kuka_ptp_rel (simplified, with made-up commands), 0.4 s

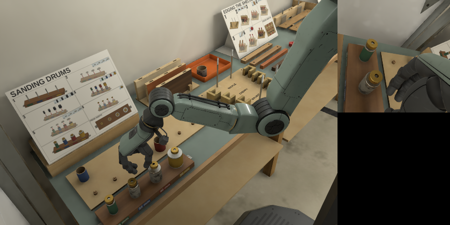R joints -51 14 100 0 -83 -1, 418 442 106, -7 -9 -99, 62 78 -11, 22, tips 18 39 147, 31 80 150, 8 80 149, -13 49 76. Torso joints 766. Base. Camera -127 736 815, 60 -49 -63, -68 -72 -9

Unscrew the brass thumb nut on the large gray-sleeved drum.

PTP_REL {A1 -0.56, A2 -2.97, A3 3.94, A4 -0.25, A5 -0.99, A6 0.54}
GRIP(28.2)
SET_thumb({thumb_x 2.5, thumb_y -4.8, thumb_z 0.8})
